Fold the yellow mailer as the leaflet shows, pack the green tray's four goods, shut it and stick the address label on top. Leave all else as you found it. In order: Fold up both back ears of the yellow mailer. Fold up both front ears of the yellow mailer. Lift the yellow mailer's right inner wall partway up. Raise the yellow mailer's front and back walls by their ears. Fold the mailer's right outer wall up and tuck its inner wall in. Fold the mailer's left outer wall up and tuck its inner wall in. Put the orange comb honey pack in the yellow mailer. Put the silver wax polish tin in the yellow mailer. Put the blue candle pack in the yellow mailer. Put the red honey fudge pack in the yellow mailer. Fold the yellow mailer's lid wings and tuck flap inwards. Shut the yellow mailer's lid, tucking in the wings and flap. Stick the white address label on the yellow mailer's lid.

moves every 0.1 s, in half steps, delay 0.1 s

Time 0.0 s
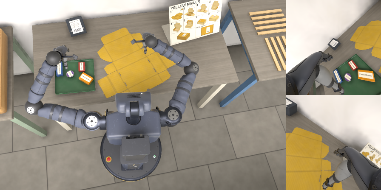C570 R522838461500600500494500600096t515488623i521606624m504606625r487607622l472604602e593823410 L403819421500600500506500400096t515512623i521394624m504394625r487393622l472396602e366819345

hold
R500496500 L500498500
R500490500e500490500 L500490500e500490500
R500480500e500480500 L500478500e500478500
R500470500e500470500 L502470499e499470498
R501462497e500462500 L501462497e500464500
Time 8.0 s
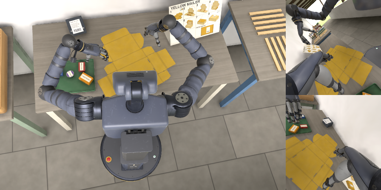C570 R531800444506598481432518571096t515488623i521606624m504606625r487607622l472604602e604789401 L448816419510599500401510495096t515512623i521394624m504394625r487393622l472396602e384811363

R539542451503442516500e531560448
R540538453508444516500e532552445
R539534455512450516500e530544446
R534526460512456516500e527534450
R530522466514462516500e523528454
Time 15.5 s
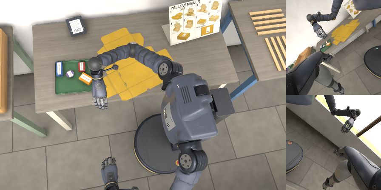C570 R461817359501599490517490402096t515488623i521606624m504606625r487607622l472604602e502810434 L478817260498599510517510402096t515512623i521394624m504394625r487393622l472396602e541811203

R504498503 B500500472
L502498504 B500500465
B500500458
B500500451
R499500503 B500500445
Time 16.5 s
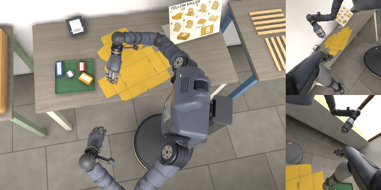C570 R481816399498599490480490403096t515488623i521606624m504606625r487607622l472604602e543810453 L460817301503599510479510403096t515512623i521394624m504394625r487393622l472396602e500811222

R502500499500502500500 L501498502 B500500420
B500500418
R503500501500500500500 B500500417
B500500417
B500500417
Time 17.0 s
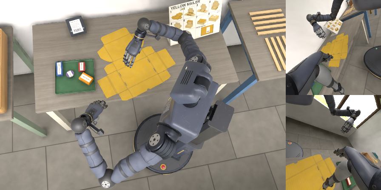C570 R508817424495599491450490414096t515488623i521606624m504606625r487607622l472604602e583810457 L458816337506599509450510414096t515512623i521394624m504394625r487393622l472396602e472811250

B500500419
B500500421
B500500423
B500500426
B500500431
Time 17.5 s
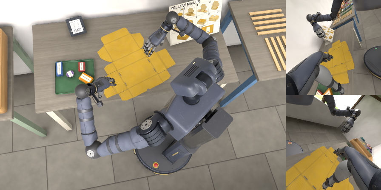C570 R540817440492599493427490433096t515488623i521606624m504606625r487607622l472604602e622810449 L466816372508599507427510433096t515512623i521394624m504394625r487393622l472396602e453811285

L499500498 B500500437
B500500442
R497498499 B500500447
B500500453
L499500498 B500500460
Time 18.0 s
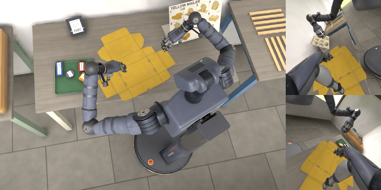C570 R564816445491599495414490449096t515488623i521606624m504606625r487607622l472604602e649810435 L478816394509599505414510449096t515512623i521394624m504394625r487393622l472396602e447811315

B500500468
R499500498 B500500475
L499500498 B500500483
R497500499 L498500496500498500500 B500500491
hold
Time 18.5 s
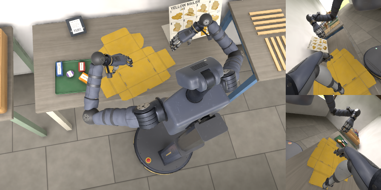C570 R578816446490599496409490460096t515488623i521606624m504606625r487607622l472604602e661810426 L486816405510599504409510460096t515512623i521394624m504394625r487393622l472396602e447811330

hold
hold
hold
hold
R475530514504502503500 L489536518505494502500
R452562529509504505500 L476572538511488504500
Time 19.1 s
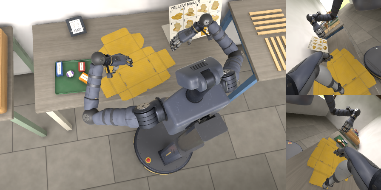C570 R578816446491599496409490460096t515488623i521606624m504606625r487607622l472604602e661810426 L486816405510599504409510459096t515512623i521394624m504394625r487393622l472396602e446811330

R441576534510506507500 L468588546513486505500
R441574534510506507500 L467586547514486507500
R445574533511506506500 L470586545514484507500
R445572533512506507500 L471584542514484507500
R445572533512506507500 L469586543514486507500
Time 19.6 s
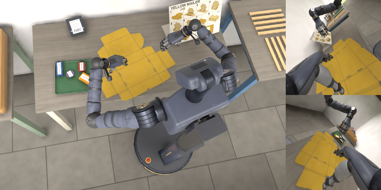C570 R563835455486599505408488463096t515488623i521606624m504606625r487607622l472604602e652819424 L478838417504599516415512449096t515512623i521394624m504394625r487393622l472396602e451819326

R443574533512506507500 L470586545513486505500
R441574534512506507500 L468586546513486505500
R444574535510506507500 L470584545514486507500
R445574534510506507500 L471584542516484506500
R445572533512506507500 L472582540513486505500
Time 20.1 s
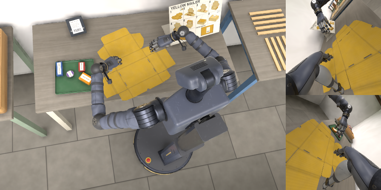C570 R547855464480597515407486467096t515488623i521606624m504606625r487607622l472604602e640827422 L470862429496596528421514440096t515512623i521394624m504394625r487393622l472396602e458827326

R443572533512506507500 L481562526509492505500
R446570532510506507500 L493538512505496502500
R465554521507504506500 L497528504
R485536509505502502500 L500528500
R497530504 L502528499
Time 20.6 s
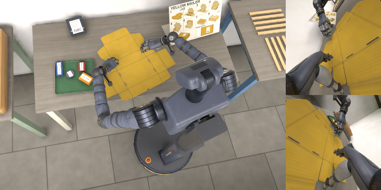C570 R533874473476594524406483470096t515488623i521606624m504606625r487607622l472604602e626832420 L465877436492594534426517435096t515512623i521394624m504394625r487393622l472396602e464832329

R500528500 L502526499
R500528500 L500518500
R498528501
R496520502 Lt503498501
Lt503497501
